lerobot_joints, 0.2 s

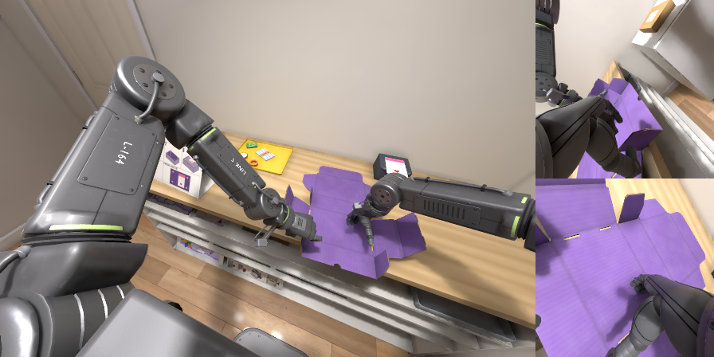R joints 97 30 -121 89 93 -58 34, 501 -137 38, -48 -22 -85, 78 34 -53, 81, tips 13 -26 94, 17 104 94, 3 102 95, -10 105 93, -24 101 75. L joints 116 25 -146 127 -5 -17 86, 403 28 72, 27 -5 -96, -11 99 -8, 25, tips 13 -13 91, 13 -65 92, 5 -37 62, -8 -34 55, -18 -33 50. Torso joints 753. Base. Camera 124 30 567, 67 26 -69, 37 -93 0
{"right_j1.pos": 96.6, "right_j2.pos": 30.3, "right_j3.pos": -120.9, "right_j4.pos": 89.4, "right_j5.pos": 93.2, "right_j6.pos": -58.5, "right_j7.pos": 33.7, "right_grip.pos": 100, "right_thumb_x.pos": 12.8, "right_thumb_y.pos": -25.6, "right_thumb_z.pos": 94.4, "right_index_x.pos": 17.1, "right_index_y.pos": 104.0, "right_index_z.pos": 94.4, "right_middle_x.pos": 3.3, "right_middle_y.pos": 102.4, "right_middle_z.pos": 95.2, "right_ring_x.pos": -10.4, "right_ring_y.pos": 105.0, "right_ring_z.pos": 92.5, "right_little_x.pos": -24.5, "right_little_y.pos": 100.9, "right_little_z.pos": 74.5, "left_j1.pos": 116.0, "left_j2.pos": 25.4, "left_j3.pos": -145.8, "left_j4.pos": 126.6, "left_j5.pos": -4.5, "left_j6.pos": -17.2, "left_j7.pos": 85.8, "left_grip.pos": 31, "left_thumb_x.pos": 12.8, "left_thumb_y.pos": -13.5, "left_thumb_z.pos": 91.0, "left_index_x.pos": 13.2, "left_index_y.pos": -65.3, "left_index_z.pos": 91.7, "left_middle_x.pos": 5.4, "left_middle_y.pos": -36.7, "left_middle_z.pos": 62.2, "left_ring_x.pos": -8.5, "left_ring_y.pos": -33.7, "left_ring_z.pos": 55.3, "left_little_x.pos": -18.1, "left_little_y.pos": -32.6, "left_little_z.pos": 50.1, "t1.pos": 752.6, "forward.pos": 0.0, "left.pos": 0.0, "turn_left.pos": 0.0}

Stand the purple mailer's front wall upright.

{"right_j1.pos": 94.9, "right_j2.pos": 28.8, "right_j3.pos": -120.9, "right_j4.pos": 86.1, "right_j5.pos": 95.9, "right_j6.pos": -60.3, "right_j7.pos": 30.9, "right_grip.pos": 100, "right_thumb_x.pos": 13.0, "right_thumb_y.pos": -25.3, "right_thumb_z.pos": 94.4, "right_index_x.pos": 16.0, "right_index_y.pos": 103.6, "right_index_z.pos": 94.5, "right_middle_x.pos": 5.3, "right_middle_y.pos": 121.4, "right_middle_z.pos": 88.2, "right_ring_x.pos": -10.5, "right_ring_y.pos": 105.8, "right_ring_z.pos": 91.8, "right_little_x.pos": -24.1, "right_little_y.pos": 101.0, "right_little_z.pos": 74.4, "left_j1.pos": 112.4, "left_j2.pos": 25.4, "left_j3.pos": -145.3, "left_j4.pos": 124.7, "left_j5.pos": -5.9, "left_j6.pos": -18.0, "left_j7.pos": 85.0, "left_grip.pos": 25, "left_thumb_x.pos": 13.8, "left_thumb_y.pos": -16.4, "left_thumb_z.pos": 91.0, "left_index_x.pos": 14.2, "left_index_y.pos": -60.4, "left_index_z.pos": 91.7, "left_middle_x.pos": 4.8, "left_middle_y.pos": -36.7, "left_middle_z.pos": 62.0, "left_ring_x.pos": -7.8, "left_ring_y.pos": -33.6, "left_ring_z.pos": 55.3, "left_little_x.pos": -18.0, "left_little_y.pos": -32.6, "left_little_z.pos": 50.8, "t1.pos": 751.6, "forward.pos": 0.0, "left.pos": 0.0, "turn_left.pos": 0.0}
